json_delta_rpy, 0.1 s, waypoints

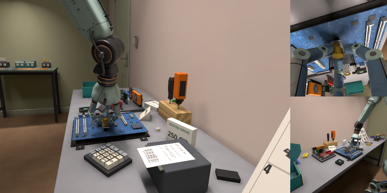R 360 70 67, -2 34 -94, -71 66 25, 24, tips 0 -20 147, 17 10 147, -18 10 146. Base. Camera 293 -525 303, 33 91 -25, 94 -33 4

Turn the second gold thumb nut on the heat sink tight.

{"arm": {"position": {"x": 0.0, "y": 0.1, "z": 0.1}, "rotation": {"roll": -0.1, "pitch": -0.2, "yaw": 0.6}, "thumb": {"thumb_x": 0.0, "thumb_y": 0.9, "thumb_z": 0.1}, "index": {"index_x": 0.3, "index_y": 0.1, "index_z": 0.1}, "middle": {"middle_x": 0.7, "middle_y": -0.6, "middle_z": 0.2}}}
